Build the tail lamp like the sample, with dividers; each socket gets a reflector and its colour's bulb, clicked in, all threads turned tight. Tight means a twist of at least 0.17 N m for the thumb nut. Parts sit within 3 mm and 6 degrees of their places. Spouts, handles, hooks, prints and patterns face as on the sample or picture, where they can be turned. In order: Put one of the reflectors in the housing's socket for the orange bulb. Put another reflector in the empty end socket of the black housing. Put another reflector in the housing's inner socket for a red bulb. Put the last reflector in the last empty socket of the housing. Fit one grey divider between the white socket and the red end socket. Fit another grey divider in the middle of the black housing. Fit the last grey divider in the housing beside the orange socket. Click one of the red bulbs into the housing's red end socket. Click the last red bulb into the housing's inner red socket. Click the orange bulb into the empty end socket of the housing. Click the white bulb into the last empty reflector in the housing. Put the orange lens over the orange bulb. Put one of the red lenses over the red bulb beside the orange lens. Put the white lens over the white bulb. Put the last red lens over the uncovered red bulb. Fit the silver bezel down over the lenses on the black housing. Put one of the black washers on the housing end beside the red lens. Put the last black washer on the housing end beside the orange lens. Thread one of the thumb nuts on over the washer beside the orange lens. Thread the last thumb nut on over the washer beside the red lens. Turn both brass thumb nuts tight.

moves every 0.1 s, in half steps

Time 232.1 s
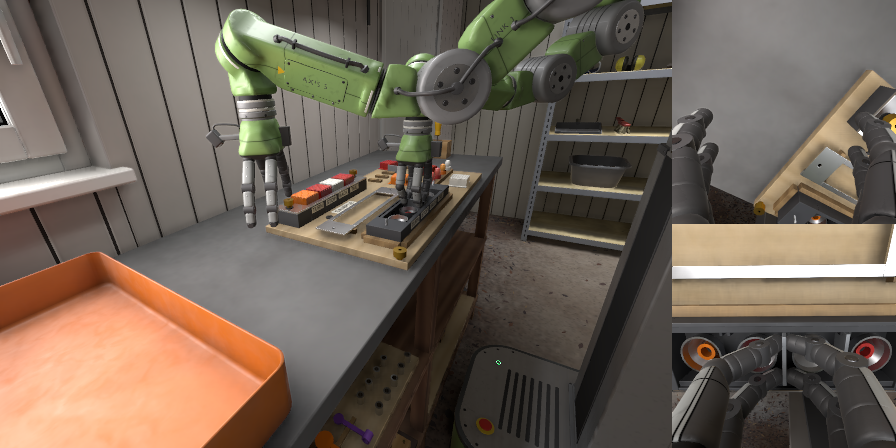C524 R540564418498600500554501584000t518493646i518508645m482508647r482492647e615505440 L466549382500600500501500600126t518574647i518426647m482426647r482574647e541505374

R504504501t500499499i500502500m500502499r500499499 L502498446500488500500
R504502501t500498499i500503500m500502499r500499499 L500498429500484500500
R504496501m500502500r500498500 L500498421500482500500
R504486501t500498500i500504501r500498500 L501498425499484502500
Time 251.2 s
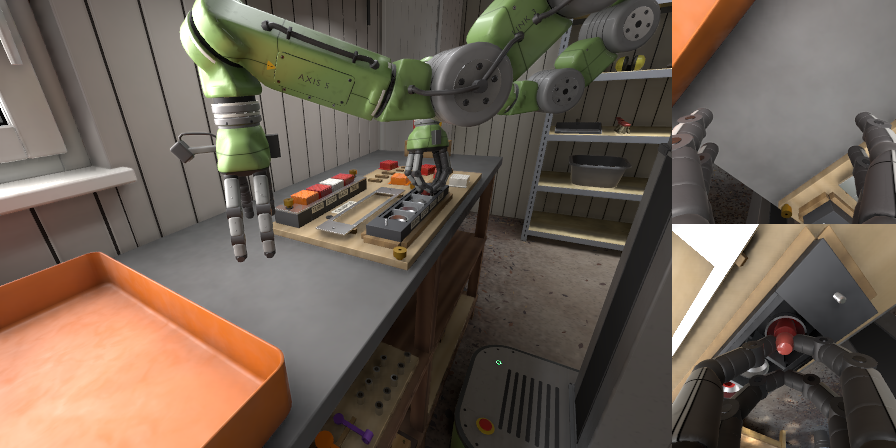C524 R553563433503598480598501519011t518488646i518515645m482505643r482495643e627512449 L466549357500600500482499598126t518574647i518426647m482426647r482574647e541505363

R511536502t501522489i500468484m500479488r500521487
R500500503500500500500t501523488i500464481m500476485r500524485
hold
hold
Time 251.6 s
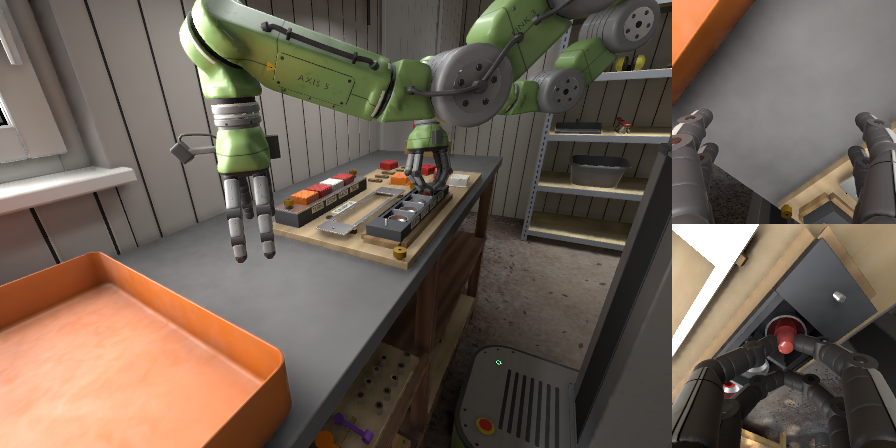C524 R553562432503598481598501519011t518489645i518516646m482505643r482495643e627512449 L466549357500600501482499598126t518574647i518426647m482426647r482574647e541505363

hold
hold
hold
Rt500516493i500475489m500484491r500516491
R502506501t500504498i500493498m500496498r500504498
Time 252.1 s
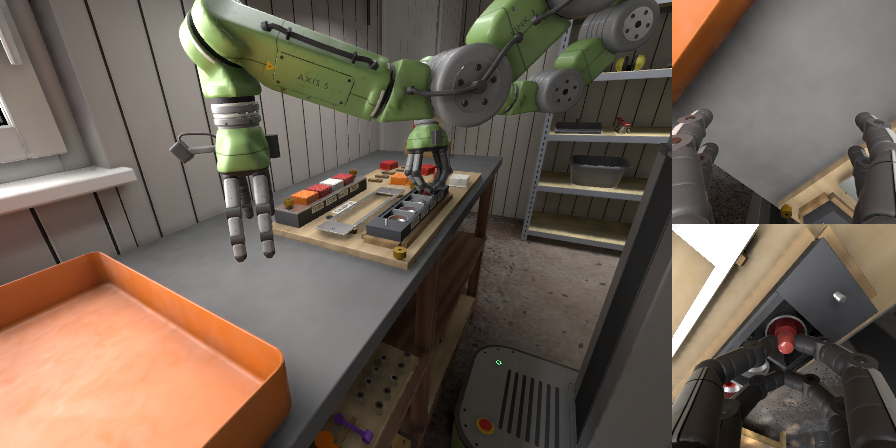C524 R553562432503598481598501519011t518489646i518516646m482505643r482495643e627512449 L466549357500600500482499598126t518574647i518426647m482426647r482574647e541505363

Rt500499500i500500501m500501500r500499500
R502504501t500498500i500501500m500501500r500499500
Rt500498500i500501500m500501500r500499500
R502502501t500498500i500501499m500502500r500498500
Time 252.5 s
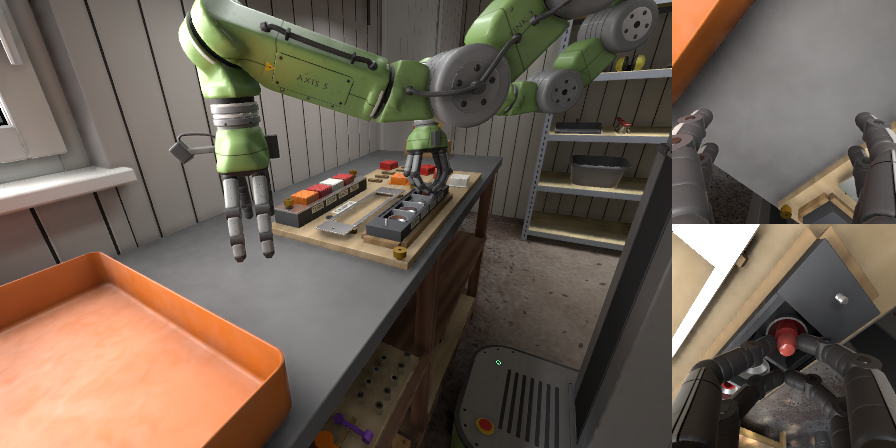C524 R553563433503598481598501519017t518486646i518519646m482507643r482492644e627512449 L466549357500600500482500598126t518574647i518426647m482426647r482574647e541505363

Rt500495500i500504500m500507501r500493501
R504494501t500495501i500505500m500509502r500490502
R504482501m500509502r500491502
R505472504t500497501i500501500m500507502r500493502
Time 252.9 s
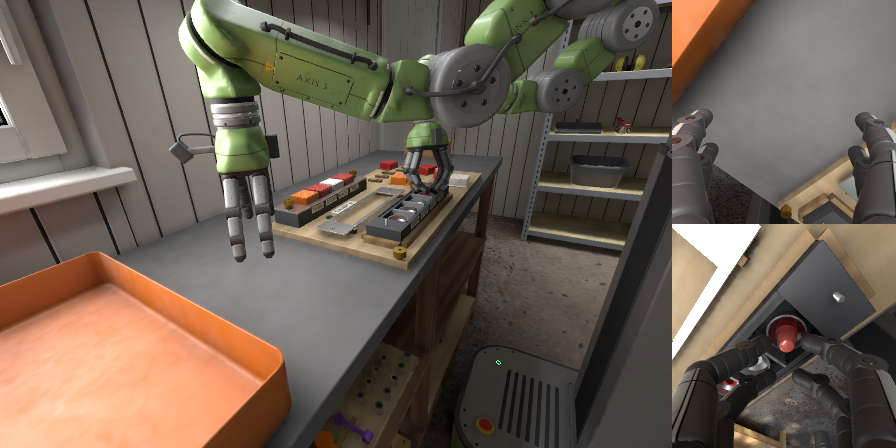C524 R553561433502598481598501519026t518481646i518523646m482516645r482483645e627512449 L466549357500600500482500598126t518574647i518426647m482426647r482574647e541505363

R510462519500506500500i500498500
R520456541500514500500i500497500m500503501
R531470569498524499500
R540488592498534499500
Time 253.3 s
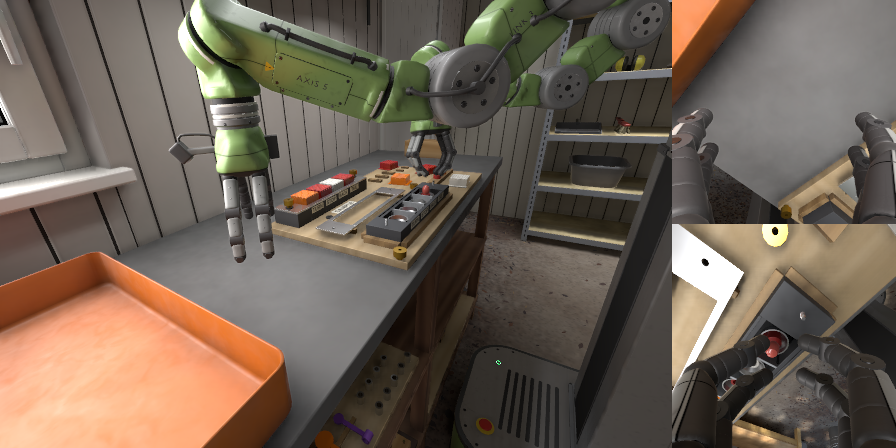C524 R557553444500598480600501505025t518480647i518521646m482519646r482481646e631510451 L466549357500600501482499598126t518574647i518426647m482426647r482574647e541505363

R543498600500538500500r500499500
R543502600501538498500
R543502600501538498500
R543500597501538498500
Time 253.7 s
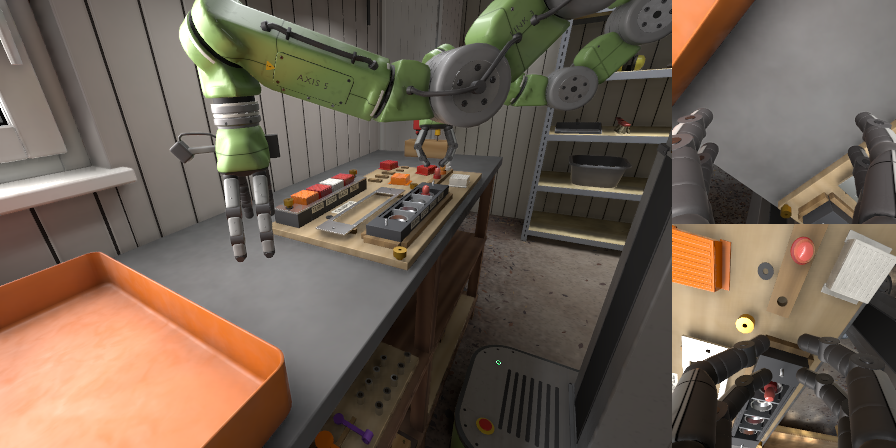C524 R566553466494598480597501477025t518480647i518521646m482520646r482480646e640511454 L466549357500600500482499598126t518574647i518426647m482426647r482574647e541505363

R539502589503534500500
R536506578503530500500
R522516551501518498500
R510522522501506498500
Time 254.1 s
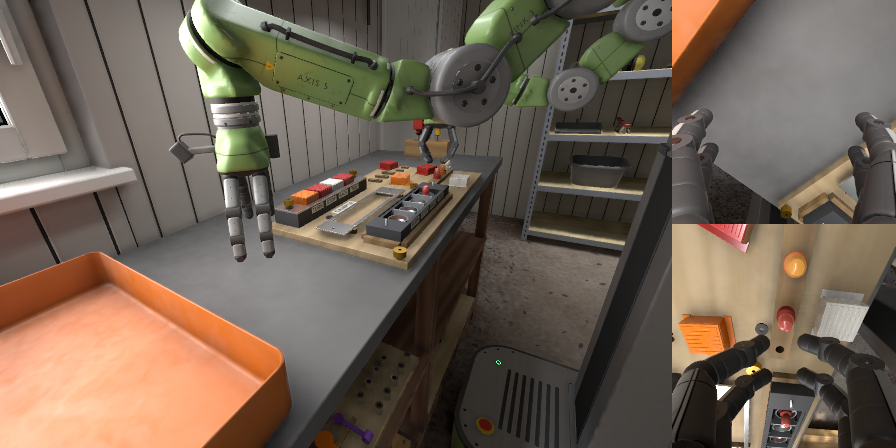C524 R571556480491598482592501460025t518480647i518521646m482520646r482480646e643512454 L466549357500600500482499598126t518574647i518426647m482426647r482574647e541505363

R503516505
hold
hold
hold
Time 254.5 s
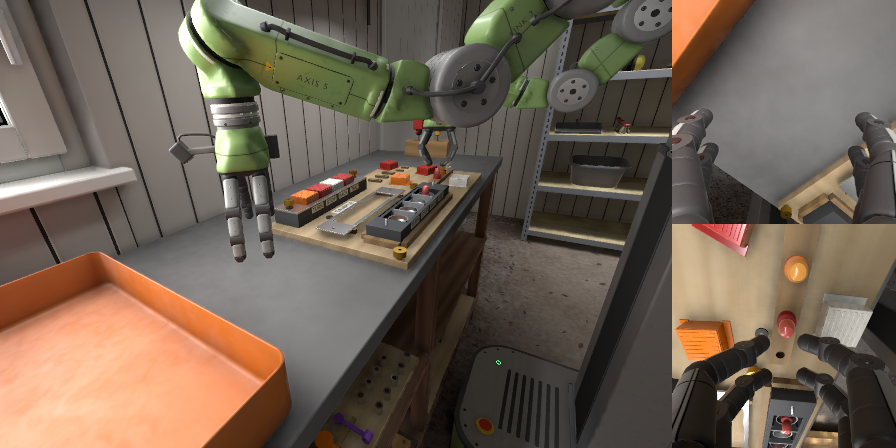C524 R571557480491598482592501460025t518480647i518521646m482520646r482480646e643512454 L466549357500600500482500598126t518574647i518426647m482426647r482574647e541505363

R506504502
R509512502
R507518501497502500500
R506518500
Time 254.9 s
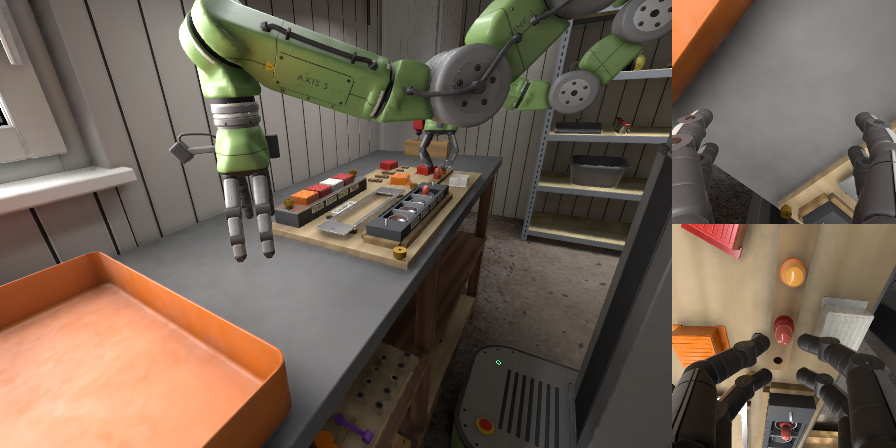C524 R572560480491598481591500459025t518480647i518521646m482520646r482480646e644513454 L466549357500600500482500598126t518574647i518426647m482426647r482574647e541505363

R503516500500500500500
R503514500
hold
R503502500
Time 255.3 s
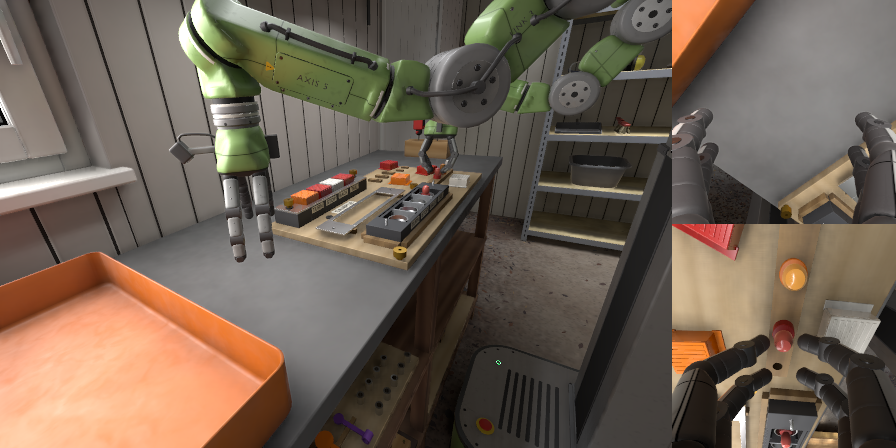C524 R572562480491598482591500459025t518480647i518521646m482520646r482480646e644514454 L466549357500600500482500598126t518574647i518426647m482426647r482574647e541505363

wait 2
Rt500503500i500498500m500498500r500502500
Rt500505500i500492500m500496500r500505500
Rt500505500i500496500
Rt500505500i500496500m500496500r500505500
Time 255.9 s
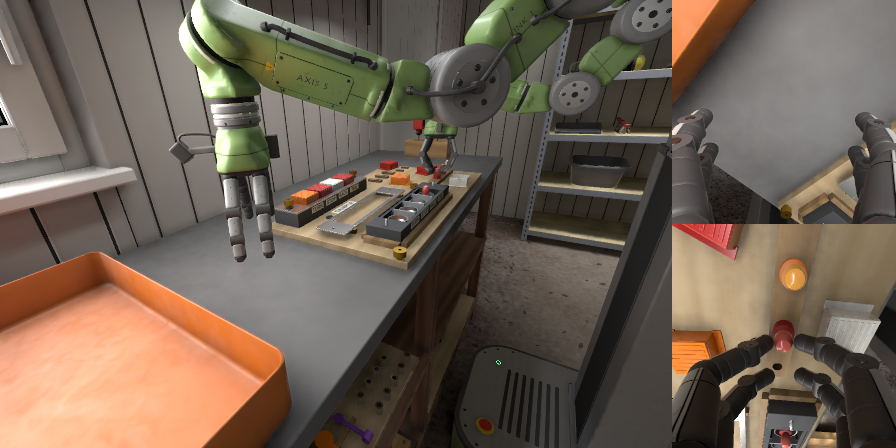C524 R572563480491598482591500459016t518484647i518516646m482517646r482483646e644514454 L466549357500600500482500598126t518574647i518426647m482426647r482574647e541505363

Rt500501500i500500501m500496500r500505500
Rm500496500
Rt500508497i500490496m500492497r500508497
Rt500521490i500472486m500476487r500525487
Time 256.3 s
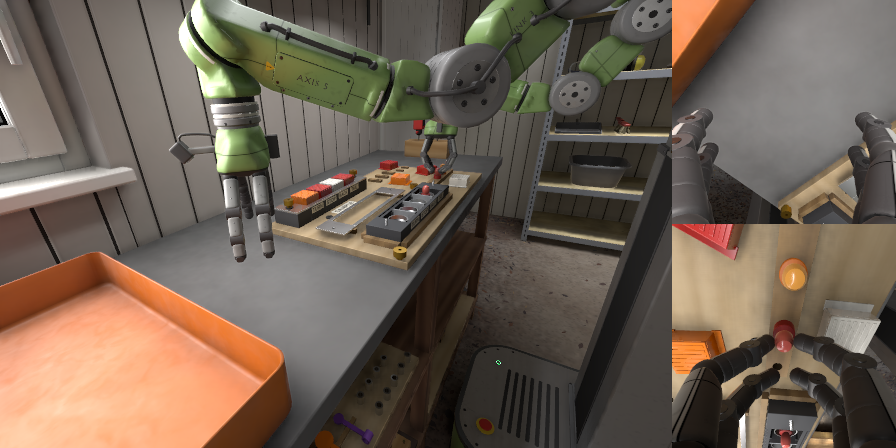C524 R572563480491598482591500459015t518485647i518516647m482512646r482489646e644514454 L466549357500600500482500598126t518574647i518426647m482426647r482574647e541505363

Rt500530483i500460474m500464476r500536475
Rt500527485i500462477m500472482r500528481
Rt500525487i500464479m500475485r500525484
Rt500524487i500466480m500476486r500524485
Rt500523488i500467482m500477487r500523486
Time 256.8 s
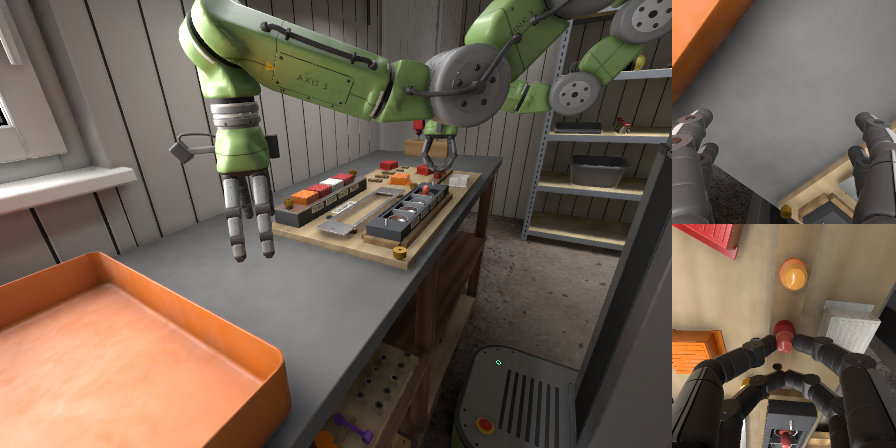C524 R572563480491598482591500459011t518488646i518515646m482505642r482496643e644514454 L466549357500600500482500598126t518574647i518426647m482426647r482574647e541505363

R502496501t500522489i500468483m500478488r500522487
R502488501m500479488r500521488
R503476500t500521489i500469483
R501454496t500521490i500469484m500480489r500520488
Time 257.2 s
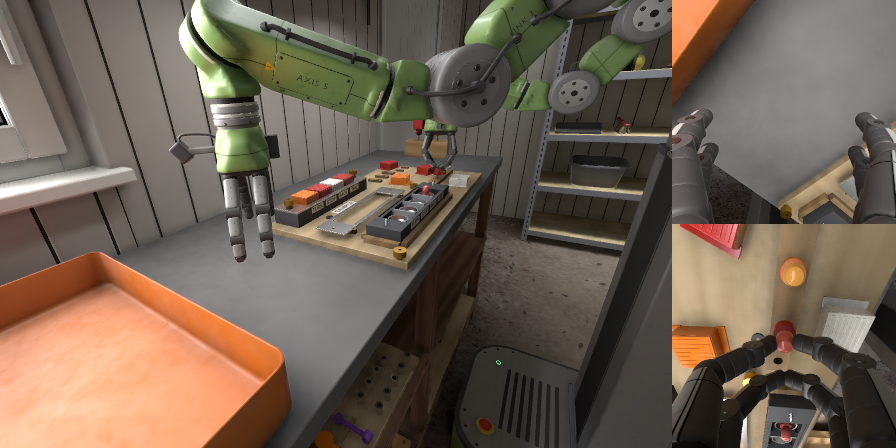C524 R572559480491598482591500459011t518488646i518515646m482505643r482495643e644513454 L466549357500600500482500598126t518574647i518426647m482426647r482574647e541505363

R496440489i500470484
R482440469500508500500i500470485
R470452446500516500500t500520490m500481489r500519489
R459472425500524500500
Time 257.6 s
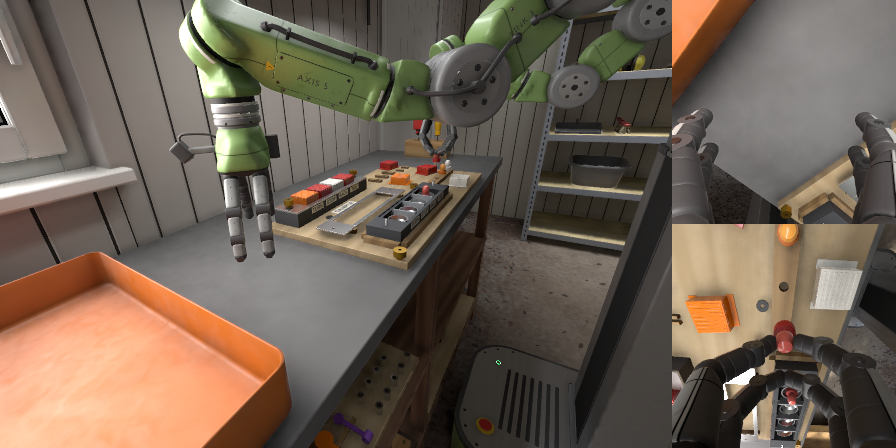C524 R567547471490598483588501452011t518488646i518515646m482505643r482495643e642510454 L466549357500600500482500598126t518574647i518426647m482426647r482574647e541505363

R452488414497530500500i500472486m500482491r500518490
R451498410497530500500
R451500410499530502500t501519491m500483491
R451500410499532502500
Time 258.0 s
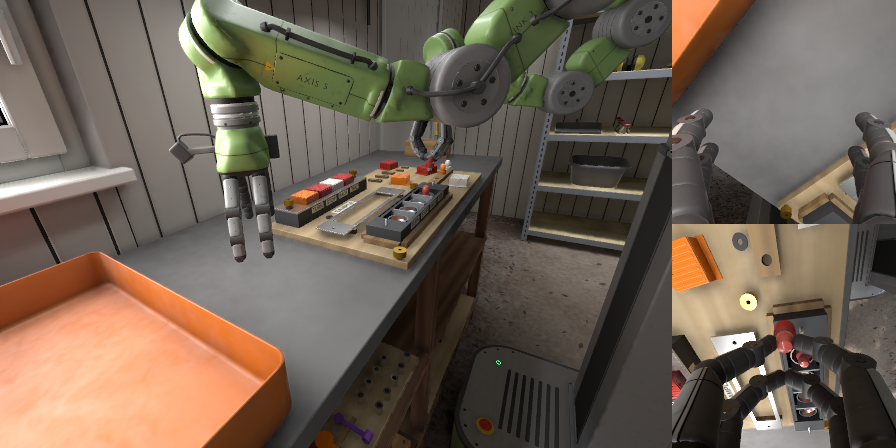C524 R556547451486598486574501433011t518488646i518515646m482506643r482495643e637513452 L466549357500600500482500598126t518574647i518426647m482426647r482574647e541505363

R451498410499532502500i500473487r500517491
R451498410499532502500t500518491
R451498410499532502500
R451500410499532502500
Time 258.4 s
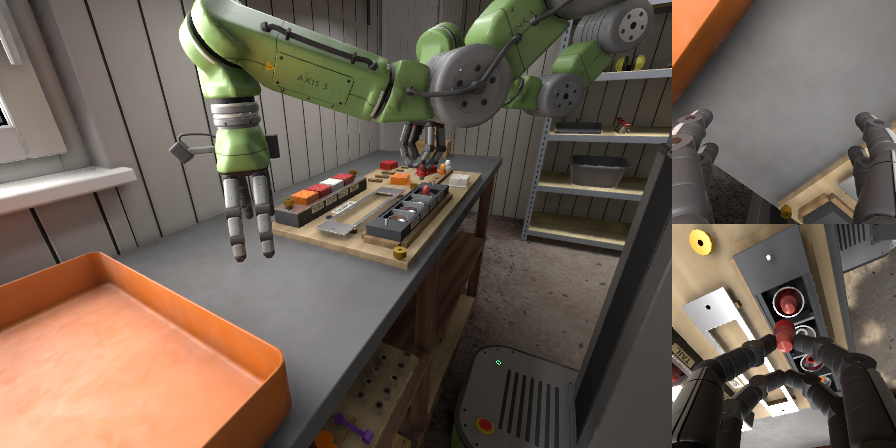C524 R546547434484598489558501419011t519488646i518515646m482505643r482495643e627514448 L466549357500600500482500598126t518574647i518426647m482426647r482574647e541505363

R449500412499530502500
R453508417499530502500
R459518425499528502500m500484491r500516491
R472536447497518503500
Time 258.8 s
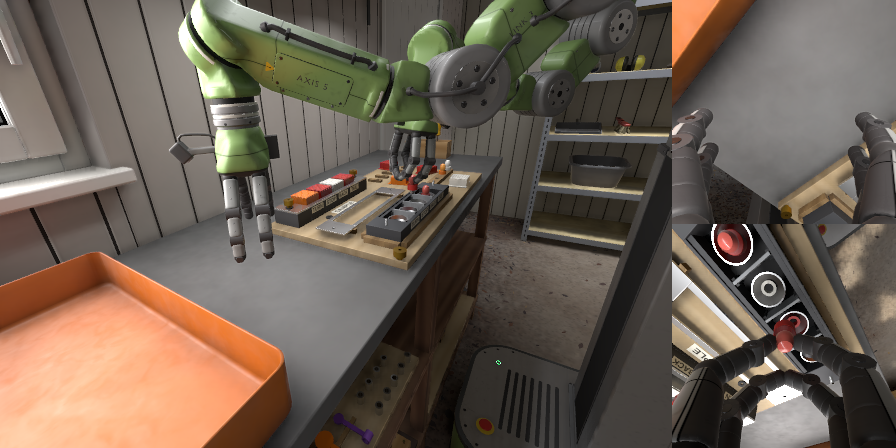C524 R534550414481598494537501407011t519488646i518515646m482505643r482495643e617512441 L466549357500600500482500598126t518574647i518426647m482426647r482574647e541505363

R485548469
R495542488
R498528499
R502516501
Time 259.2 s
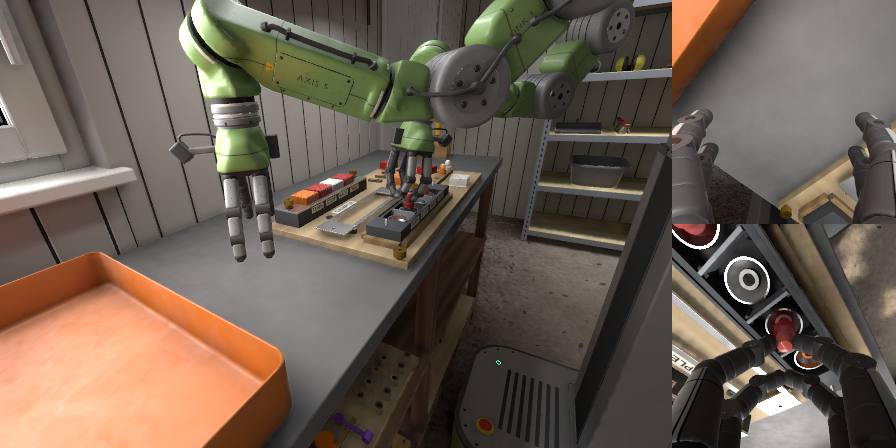C524 R532558411481598493536501407011t519488646i518515646m482505643r482495643e616514439 L466549357500600500482500598126t518574647i518426647m482426647r482574647e541505363

hold
hold
hold
R503502503
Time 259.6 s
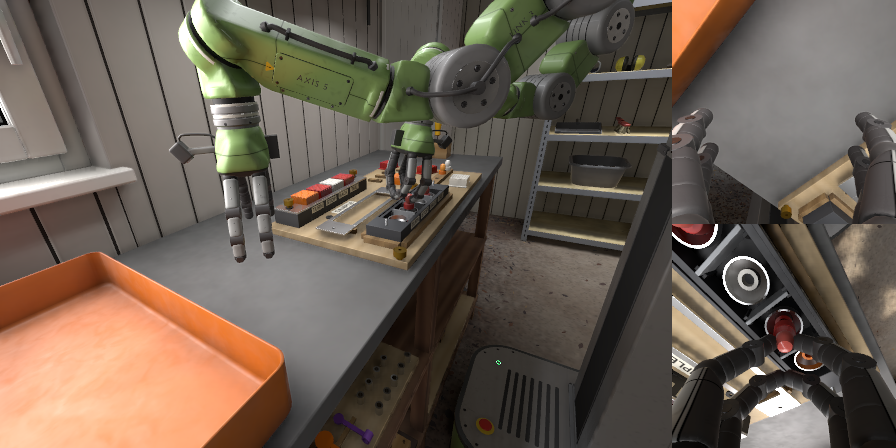C524 R532558411480598493536501407011t519488646i518515646m482505643r482495643e616514440 L466549357500600500482499598126t518574647i518426647m482426647r482574647e541505363

R502506504
R500508503
R502508501
R503510500500500500500
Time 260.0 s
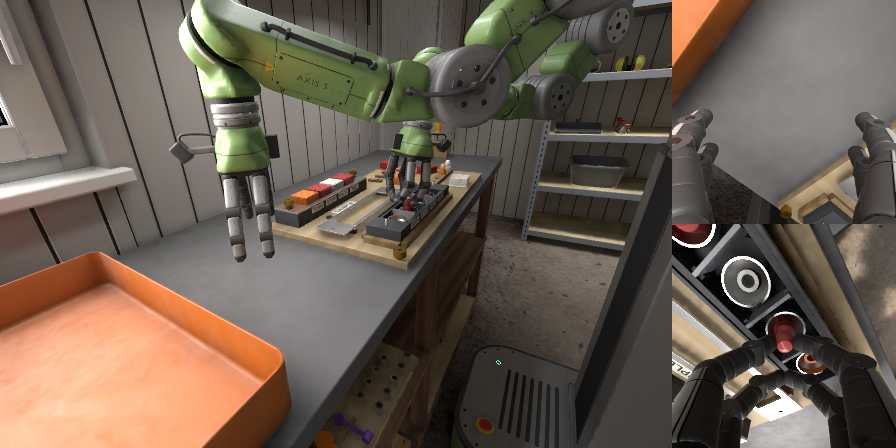C524 R532560411480598493536500407011t519488646i518515646m482505643r482495643e617514440 L466549357500600500482500598126t518574647i518426647m482426647r482574647e541505363

R503510500
R503510500
R504510501
R506514502
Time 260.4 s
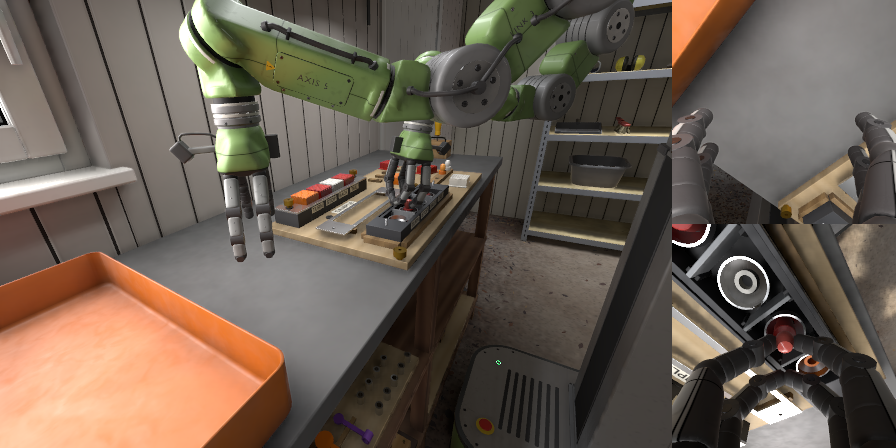C524 R532562411480598493536500407011t519488646i518515646m482505643r482495643e617514440 L466549357500600500482500598126t518574647i518426647m482426647r482574647e541505363

R506518502t500519491i501472487m500483491r500518490
R506522502
R506526502i501472486m500482490r500519489
R507530504
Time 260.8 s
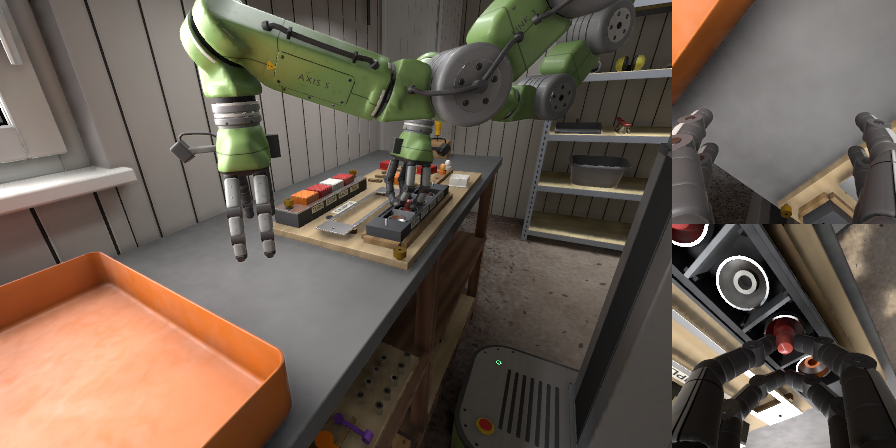C524 R532563411480598493536501407011t519488646i518515645m482505643r482495643e617514440 L466549357500600500482499598126t518574647i518426647m482426647r482574647e541505363

R507532504t500520491i500471486
R509536502t500521490i500469485m500480488r500521488
R500500500500500500500t500522488i500467483m500477486r500523485
R502500501
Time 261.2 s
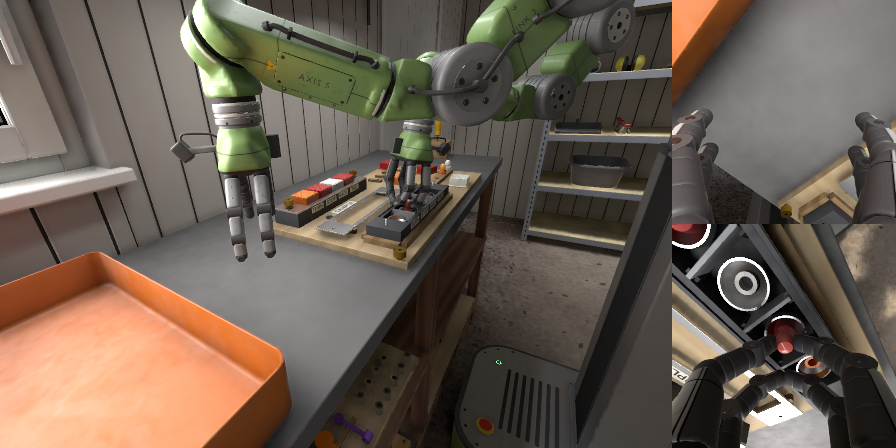C524 R532562411481598493536501407011t519488646i518515645m482505643r482495643e616514440 L466549357500600500482500598126t518574647i518426647m482426647r482574647e541505363

R502504501t500523488i500466482
hold
Rr500523486
hold
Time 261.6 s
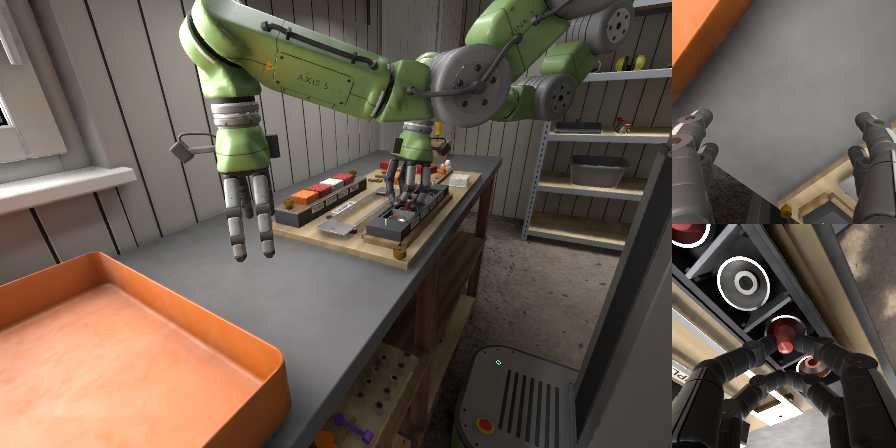C524 R532562411480598493536501407011t519488645i518515645m482505643r482495643e617515440 L466549357500600500482499598126t518574647i518426647m482426647r482574647e541505363

R503504500500500500500t500521490i500469485m500479488r500521488
R504504501t500510496i500485494m500490495r500510495 L502500494500498500500
Rt500499500i500500501m500500501r500500501 L505498485500496500500
Ri500501500m500501500r500499500 L509498468500494500500
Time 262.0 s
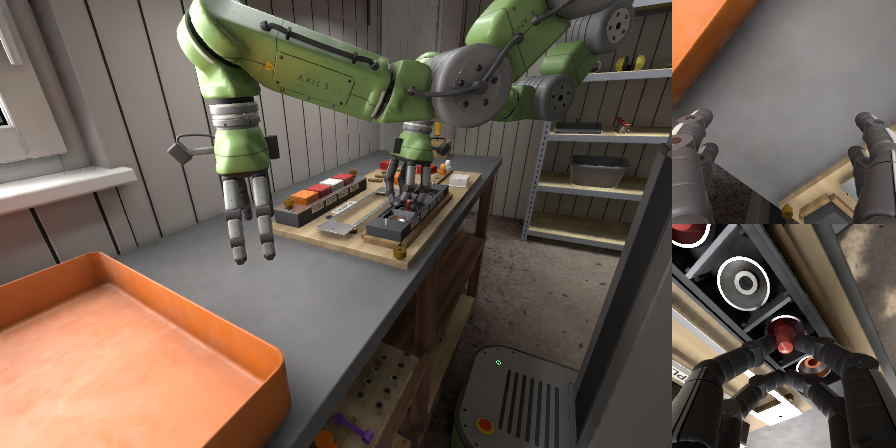C524 R532562411481598493536500407014t519487646i518517646m482507644r482494644e617515440 L466549355500600500480499598126t518574647i518426647m482426647r482574647e541505363

Rt500499500i500501500m500501500r500499500 L512498452500490500500
Rt500498500i500502500m500502499r500499499 L516498435500484500500
Rt500496500i500503500m500503500r500497500 L517496422500482500500
Rt500494500i500505500m500508501r500491501 L518496423500482500500
